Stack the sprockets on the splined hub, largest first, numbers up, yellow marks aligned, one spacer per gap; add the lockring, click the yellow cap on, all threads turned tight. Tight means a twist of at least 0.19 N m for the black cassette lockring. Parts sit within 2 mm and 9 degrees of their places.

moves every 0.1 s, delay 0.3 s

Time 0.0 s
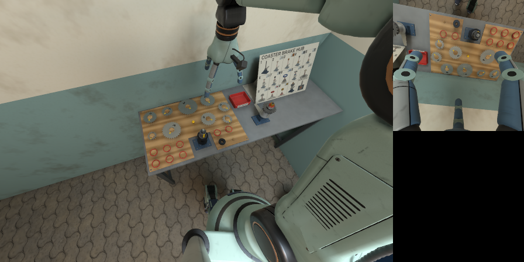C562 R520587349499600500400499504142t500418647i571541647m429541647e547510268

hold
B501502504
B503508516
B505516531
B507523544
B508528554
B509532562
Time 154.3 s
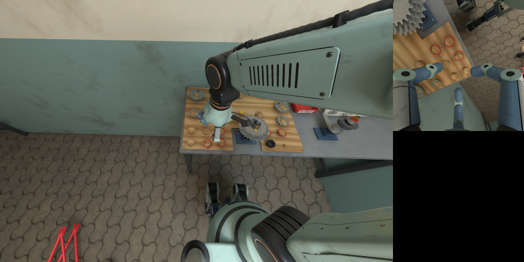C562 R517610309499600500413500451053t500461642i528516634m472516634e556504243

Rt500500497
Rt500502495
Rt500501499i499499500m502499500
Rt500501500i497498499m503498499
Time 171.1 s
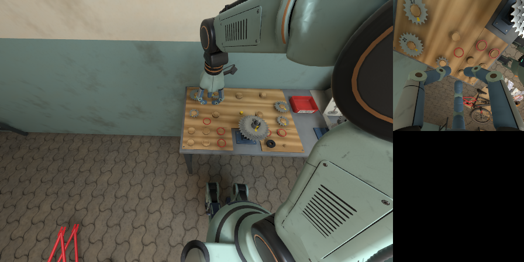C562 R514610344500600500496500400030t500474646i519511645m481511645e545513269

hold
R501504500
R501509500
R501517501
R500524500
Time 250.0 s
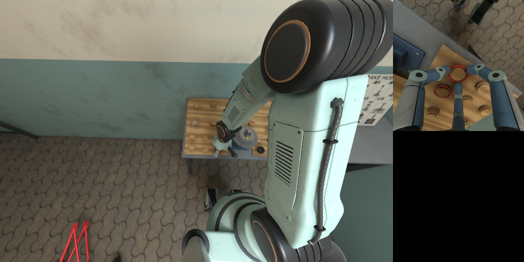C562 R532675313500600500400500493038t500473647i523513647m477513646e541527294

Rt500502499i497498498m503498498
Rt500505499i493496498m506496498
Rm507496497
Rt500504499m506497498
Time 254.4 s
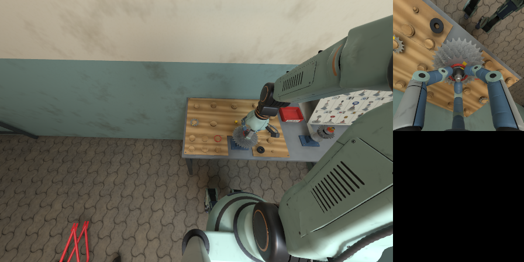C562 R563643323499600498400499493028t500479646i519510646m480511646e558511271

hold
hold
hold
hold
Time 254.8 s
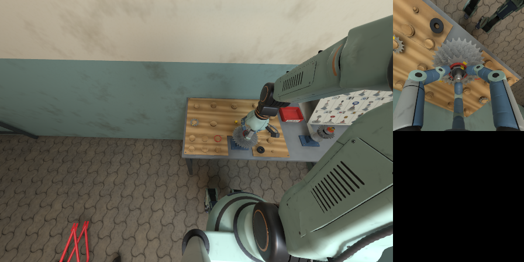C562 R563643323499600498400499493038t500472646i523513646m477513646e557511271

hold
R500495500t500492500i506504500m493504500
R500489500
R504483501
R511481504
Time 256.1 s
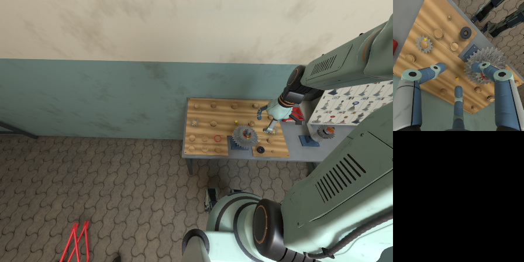C562 R586636332499600498401499484058t500463647i532518647m468519647e564512272

R539528516501494500500
R533535514501494499500
R524542511501494499500
R517545507501495499500
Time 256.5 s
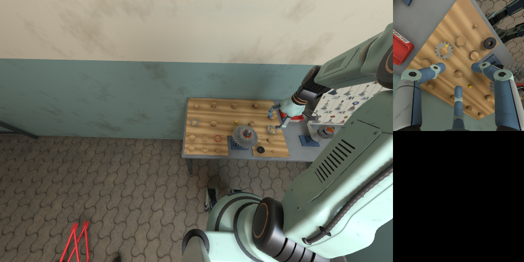C562 R605643340498600499403498476058t500463647i532518647m468519647e574520283

R509538504501497499500
R503530501501498499500
R500520500
R499513500
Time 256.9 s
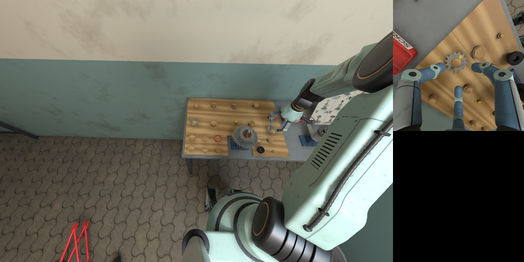C562 R615661344499600499405498469058t500463647i532518647m468519647e584532294

R499506500
hold
R500500500
hold
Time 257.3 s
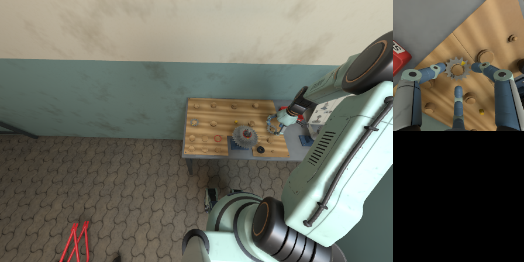C562 R616669344499600500405499467058t500463647i532518647m468519647e586538298

R500501500
R500505501
R500510502
R499511502
R499509501
R500505500
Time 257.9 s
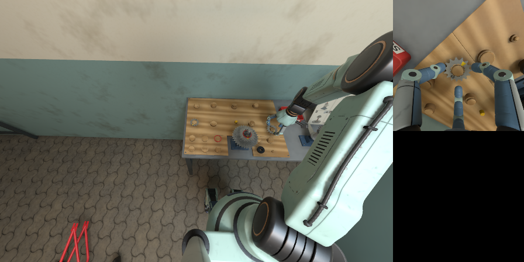C562 R616670344500600500405500467058t500463647i532518647m468519647e587539299

hold
hold
Rt500506500i495497500m505497500
Rt500502499i498499499m502499499
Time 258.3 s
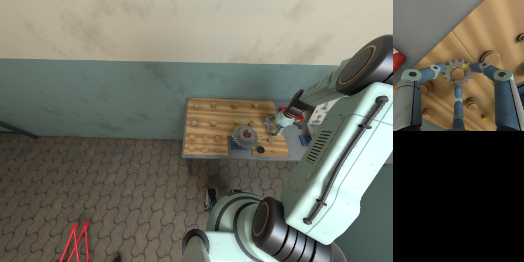C562 R615673345499600500405499467058t500463647i532518647m468519647e587541300

Rt500506498i493496498m507496498
Rt500505500i496498500m504497500
Rt500503501m503498501
Rt500498501i501501501m499500501
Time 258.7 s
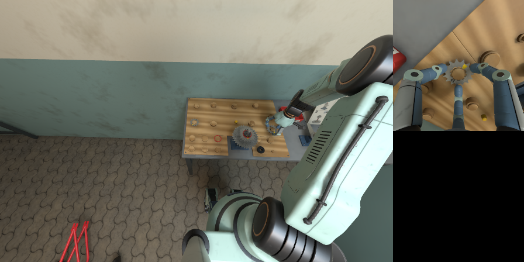C562 R615673345500600500405500467052t500466646i529517646m470517646e587541300

R500501500t500501499i497498499m504498499
Rt500503498i495497498m505497498
hold
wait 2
R500500500t500504499i493496498m507496498
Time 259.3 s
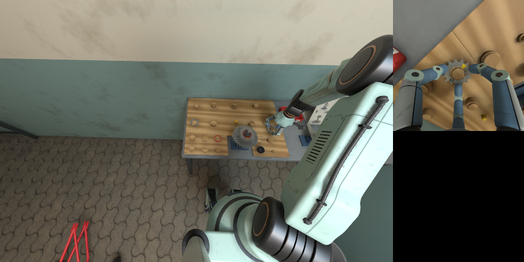C562 R615673345499600500405499467047t500468646i527516646m472516646e587541300

R499499500t500505499
R499498500
R500495500
R500488500
R500480500
R501467500500502500500
R501456500500504500500
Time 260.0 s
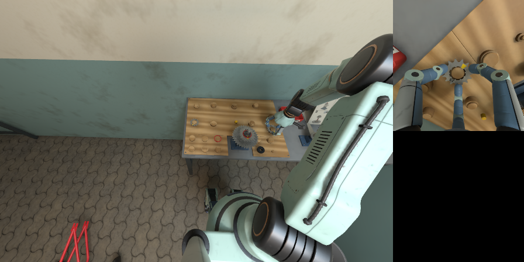C562 R615672345500600500405499467047t500468646i527516646m472516646e587540300

R500452499500504500500
R497451499500504500500
R489454496499505501500
R479459491499505501500
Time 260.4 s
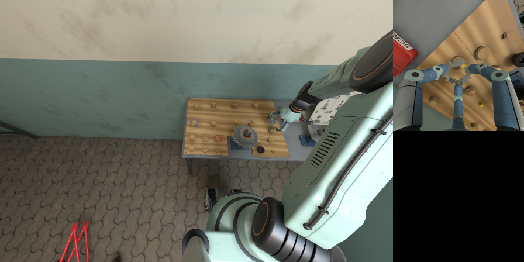C562 R615659345500600500405500470047t500468646i527516646m472516646e584532294

R468470486499505500500
R460480483500505500500
R455489482500505501500
R454495481499505501500
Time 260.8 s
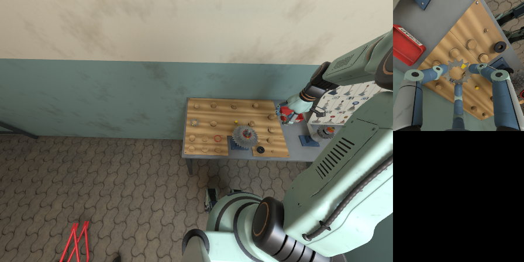C562 R611639343499600500403499477047t500468646i527516646m472516646e576522284

R454498480499504501500
R454499480500504501500
R453500480500505501500
R454502481499505501500
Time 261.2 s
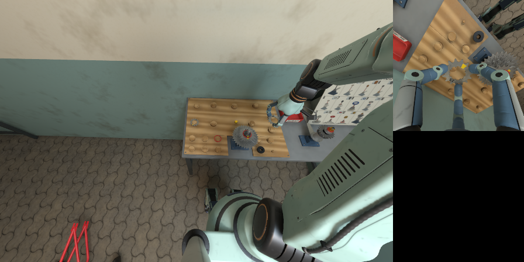C562 R592633335500600500401500484047t500468646i527516646m472516646e566513274

R459508483499504501500
R466514486500504501500
R480518492
R493517498
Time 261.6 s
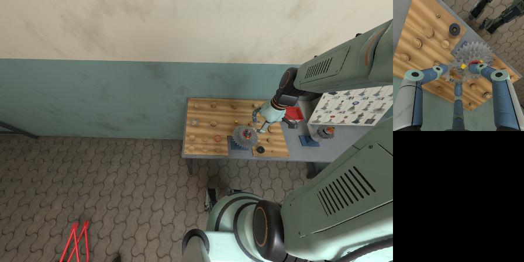C562 R572633326499600500400499491047t500468646i527516646m472516646e559509265

R499513500
R500507500
hold
hold
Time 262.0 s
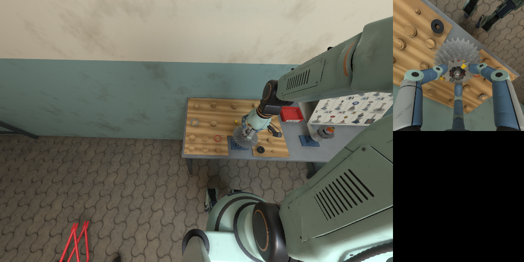C562 R563640322499600500400499495047t500468646i527516646m472516646e557510267

hold
R500501500
R500502500
R500502500
R501502500
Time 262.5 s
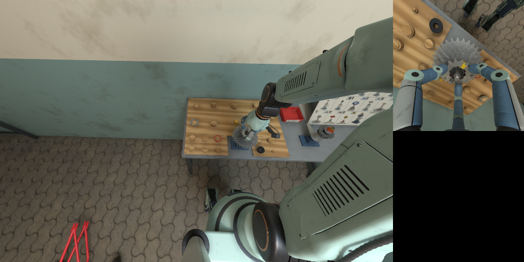C562 R563641322499600500400499495047t500468646i527516646m472516646e557510268

hold
R500501500
hold
hold
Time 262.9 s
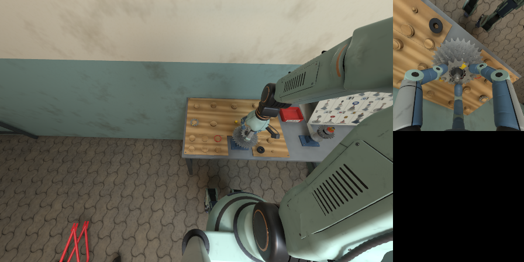C562 R563642322499600500400499495047t500468646i527516646m472516646e557510269

R500502500
R500503500
R500503500
R500502500
Rt500503499i496498498m505498498
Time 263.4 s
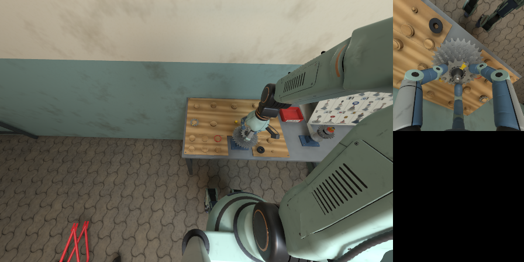C562 R563643322499600500400499495047t500468646i527516646m472516646e557511270

Rt500499500i500500499m500500499
Rt500496500i504502500m497502500
Rm496503500
Ri504502501
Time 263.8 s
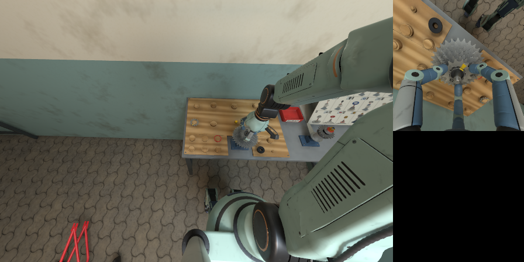C562 R563644322499600500400499495047t500468646i527516646m472516646e558511270

hold
Rm499500500
hold
hold
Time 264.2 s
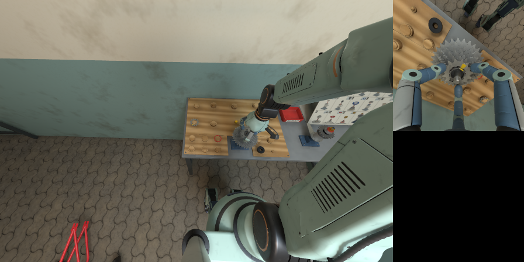C562 R563644322499600500400499495055t500464646i531517647m469518646e558511270

R500494500
R499488500t500504501i495498500m505498501
R496481501m508496501
R489478503t500504500i495497500m504498500
R471485507t500506500i495497500m505497500
R455498511500499500500t500504499i497498499m503498499
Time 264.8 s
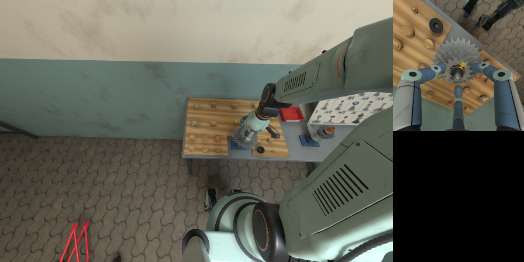C562 R563641322499600500400499495055t500465646i531518647m469518646e557510268

R449512513t500507498i493496497m508495497
R450522512t500502499i497498499m502499499
R457533510t500504499i494497498m505497498
R464541509t500499501i501500501m499500501
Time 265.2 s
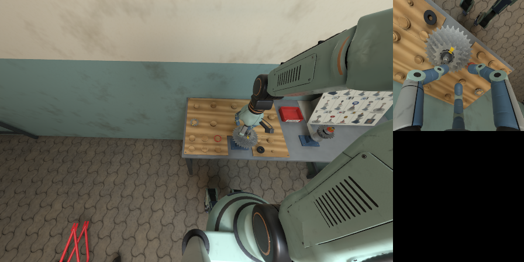C562 R552635325499600500400499494041t500471647i525514647m475514647e554509265

R474548506t500503499i497498499m504498499
R484552504t500498501i504502502m497502502
R493544502501500500500
R499532500
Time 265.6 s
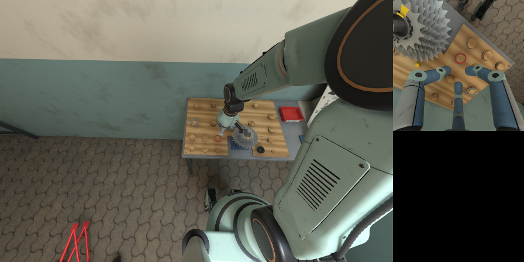C562 R533648329500600499400500494032t500475645i520512645m480512645e547516279

R503521499
R505513498
R504506499
hold
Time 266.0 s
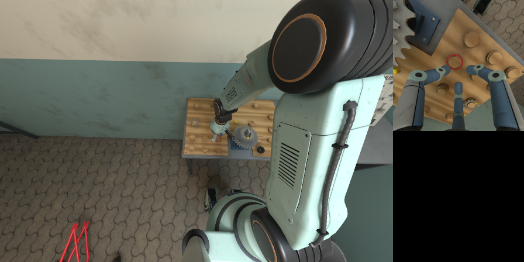C562 R529667330500600500400500494037t500473646i523513646m478513647e542526293

R500500500
hold
R501501500
R504503500
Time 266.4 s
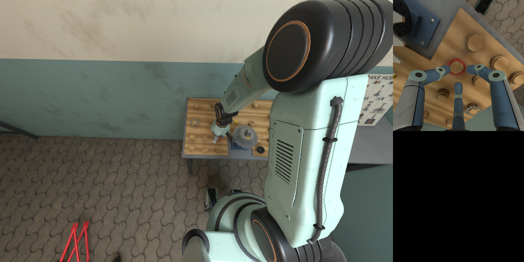C562 R530670330500600500400500494038t500473646i524513647m477513647e542528295

R506506499
R504507499
R502508500
R500508500500499500500
R500507500
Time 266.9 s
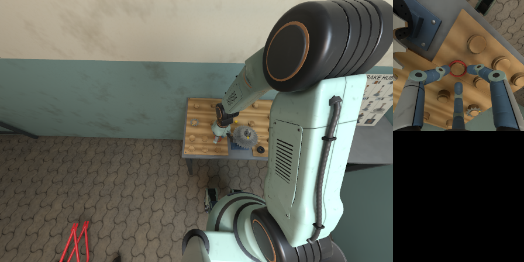C562 R531671329500600500400500494038t500473646i524513647m477513647e542529296

hold
hold
Rt500504500i496498500m503498500
Rt500503499i495498498m505497498
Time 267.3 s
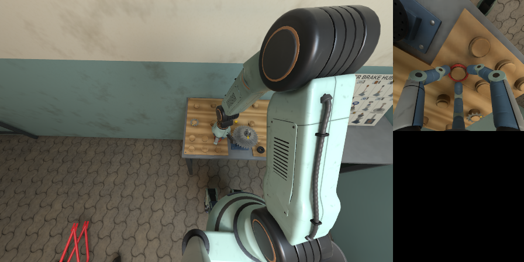C562 R532675329500600500400500493038t500473646i524513647m477513647e542531298

Rt500504500i496498500m503498500
Ri497498499m504498499
Rt500504499i494496498m506496498
R500501500t500505498i493496497m507496497
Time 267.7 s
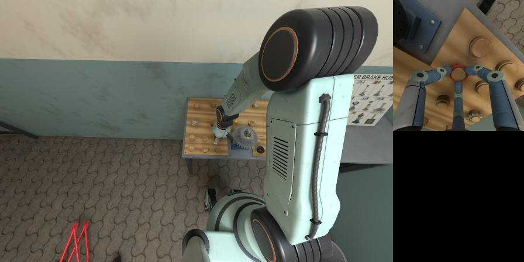C562 R532675329500600500400500493032t500476646i521512646m480512646e542531298

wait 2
R499500500
R499499500
R499498500
R499495500
R496490501
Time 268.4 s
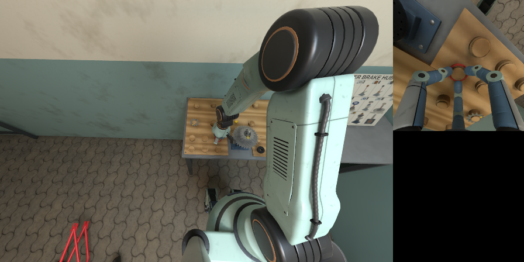C562 R532675329500600500400500493028t500478646i519511646m481510646e542531298

R493482501
R493469502
R495458501
R499452500
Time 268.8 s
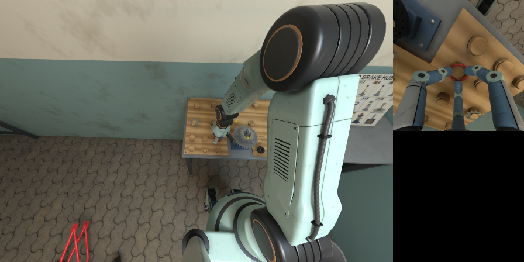C562 R531672329500600500400500493028t500478646i519511646m481510646e542529297

R504451499
R515454497
R525459495
R534465493499500499500
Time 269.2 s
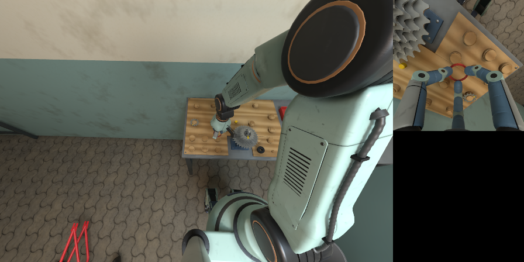C562 R529656330500600501400500493028t500478646i519511646m481510646e544519285

R540473491
R544485490
R547495490
R544505491
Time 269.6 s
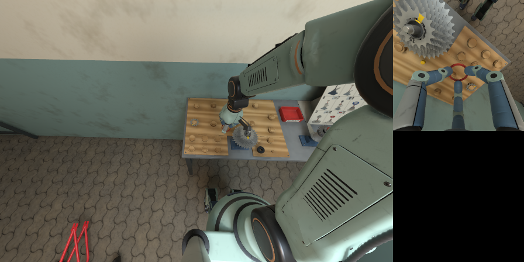C562 R538637328500600500400500493028t500478646i519511646m481510646e550511269

R537514492
R522518495
R508519498
R501513500
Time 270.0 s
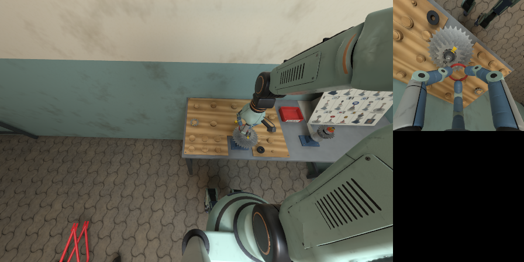C562 R557634324499600500400499493028t500478646i519511646m481510646e555508263

R500507500
hold
R500501500
hold
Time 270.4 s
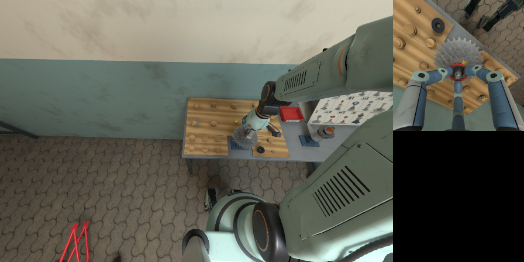C562 R563641323500600500400500493028t500478646i519511646m481510646e557510268

hold
R500501500
R500502500
R500502500
R500502500
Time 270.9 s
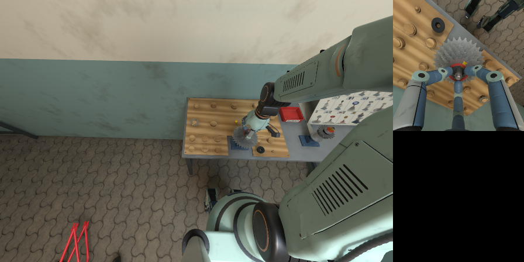C562 R563641323500600500400500493028t500478646i519511646m481510646e557510269

R500501500500500501500
hold
R500500500
hold
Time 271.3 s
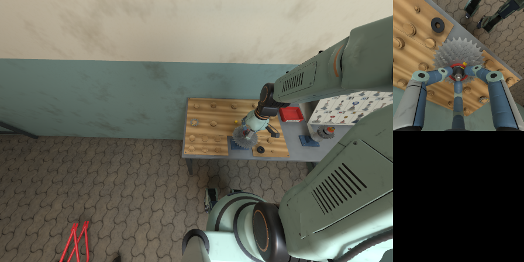C562 R563642323500600500400500493028t500478646i519511646m481510646e557511270

hold
R500501500
R500502500i494497498
Rt500501500i497499499m504499499
Rt500496500i502502500m498502500
Rt500493501i506504501m494504501
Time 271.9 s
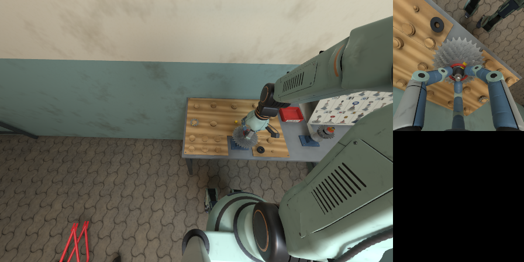C562 R563643323499600500400499493028t500478646i519511646m481510646e557511270

Rt500492501i507504501m493505501
Ri505503501
Rt500498500m498502500
hold
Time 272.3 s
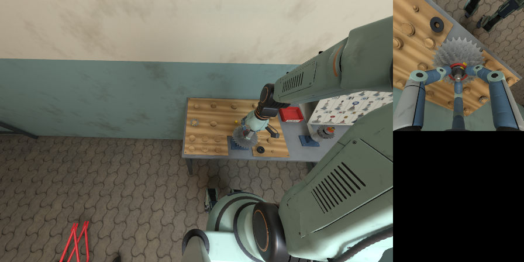C562 R563643323499600500400499493035t500474646i522513646m478512646e557511270

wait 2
R500495500t500496500i504502500m496502500
R499489500
R495482502500501500500
R489480506500502500500
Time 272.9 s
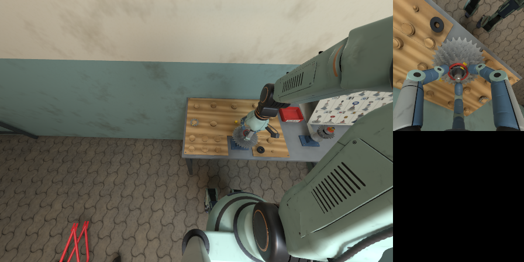C562 R563643323499600500400499493042t500471646i525515647m475515647e557511270

R474486514500505500500
R460494522500508500500
R454499526500509500500
R453502526500509500500
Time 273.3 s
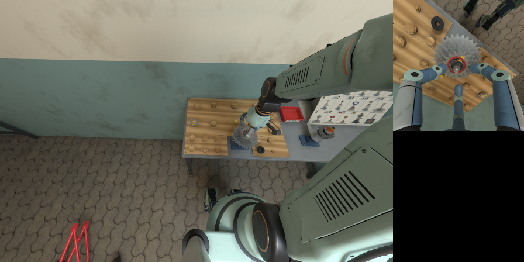C562 R561636324500600500400500495051t500467646i529517647m471517647e556509265

R453505525500509501500
R453507526500510501500
R453509526500510501500
R454511525501509501500
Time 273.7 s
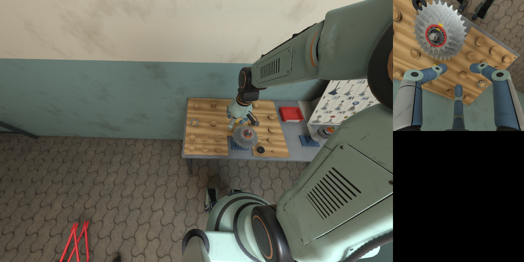C562 R542635334501600500400501507051t500467646i529517647m471517647e551512272

R454515524501509501500
R456520524500510501500
R459526523500510501500
R462532521501509501500
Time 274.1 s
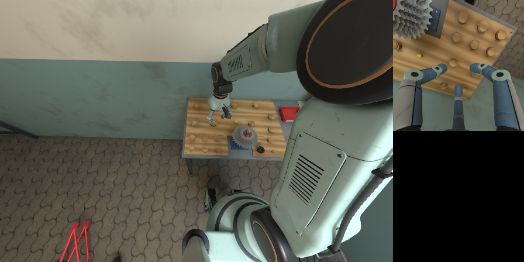C562 R522638344501600499402501521051t500467646i529517647m471517647e543518283

R469540517501509501500
R478545512501509501500
R488539507501506501500
R496530503501503501500
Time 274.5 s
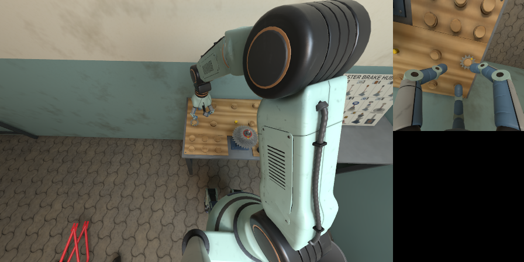C562 R504649354500600499406501535051t500467646i529517647m471517647e533530294

R500521500
R501514500
R500507500
R500502500
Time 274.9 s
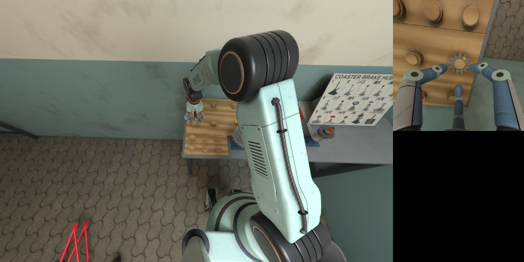C562 R497665357500600499410500543051t500467646i529517647m471517647e527541303

hold
hold
R499505498
R498510496
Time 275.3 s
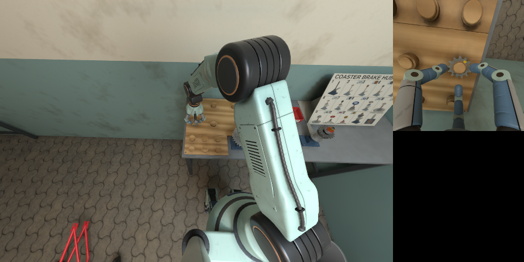C562 R497669357500600500410500544051t500467646i529517647m471517647e526543304

R498511497
R499509499
R500505500
hold
